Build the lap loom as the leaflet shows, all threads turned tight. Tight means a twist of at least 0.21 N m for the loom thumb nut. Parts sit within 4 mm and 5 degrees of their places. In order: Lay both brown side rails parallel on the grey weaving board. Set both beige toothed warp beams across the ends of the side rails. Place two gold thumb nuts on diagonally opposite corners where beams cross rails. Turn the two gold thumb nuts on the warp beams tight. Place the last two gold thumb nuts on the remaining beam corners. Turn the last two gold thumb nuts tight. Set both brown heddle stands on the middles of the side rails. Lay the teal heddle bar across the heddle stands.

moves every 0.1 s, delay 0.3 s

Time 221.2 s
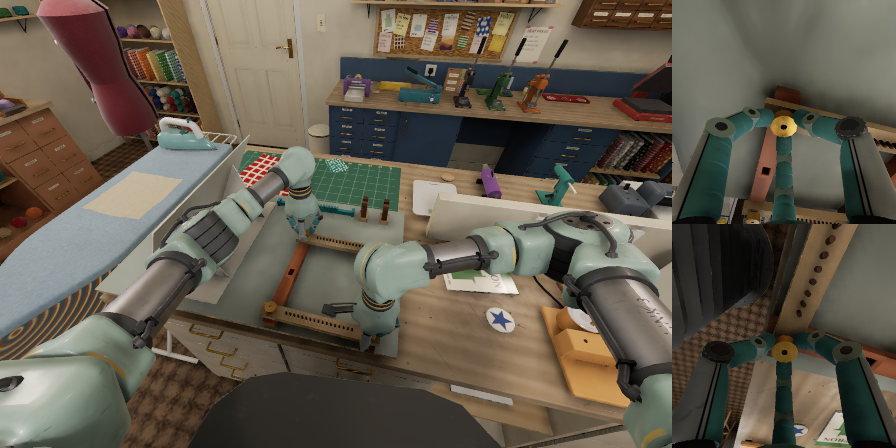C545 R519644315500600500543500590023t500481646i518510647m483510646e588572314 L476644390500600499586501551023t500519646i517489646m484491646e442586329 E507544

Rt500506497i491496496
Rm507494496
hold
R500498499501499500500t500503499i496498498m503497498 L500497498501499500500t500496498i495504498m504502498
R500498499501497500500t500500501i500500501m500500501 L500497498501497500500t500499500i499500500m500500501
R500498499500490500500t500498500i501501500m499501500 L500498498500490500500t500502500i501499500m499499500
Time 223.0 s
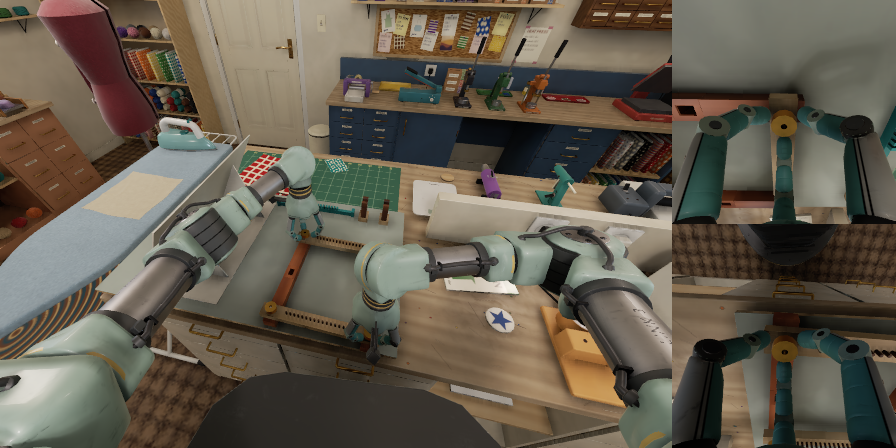C545 R519644315500600500412500548034t500475646i522513646m479512646e588579312 L476644391500600499454501589034t500525647i521488646m478488646e442584329 E507544

R500499498500437500500 L499498497500437500500
R500498499501437500500 L500498498500437500500
R500499499500437500500e500513495 L500498498500437500500
R500499499500437500500 L500498498500437500500
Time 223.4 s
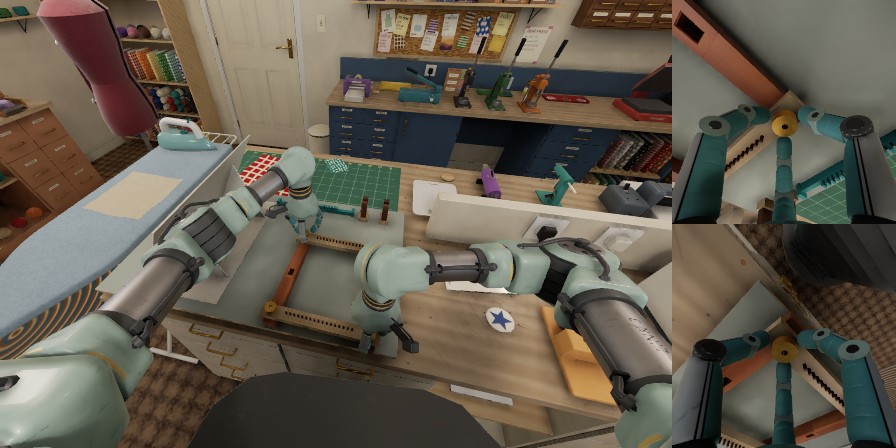C545 R519644315500600500404500472034t500475646i522513646m478512647e589584310 L476644391500600499405500531034t500525647i521488646m478488646e441584329 E507544

R500499499500437500500 L500498498500437500500
R500498499500437500500e499515494 L500498498500437500500
R500498499500437500500 L499498498500437500500
R500499498500437500500 L499498498500437500500
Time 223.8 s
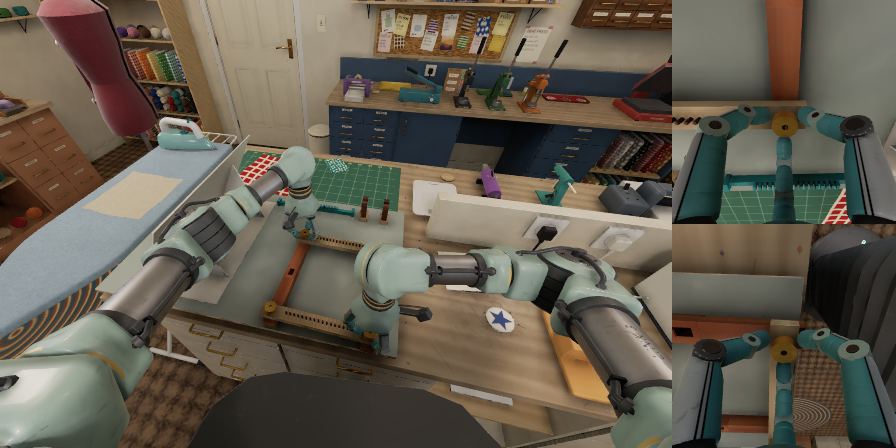C545 R519644315500600500451500413034t500475646i522513646m478512647e588587308 L476644391500600500410500456034t500525647i521488646m478488646e441584329 E507544

R500499498501437500500e498515493 L499498498500437500500e503494502
R500499498501437500500 L500498498500437500500
R500499499500437500500 L500498498500437501500
R500499499500437500500e496517492 L501498497500437500500
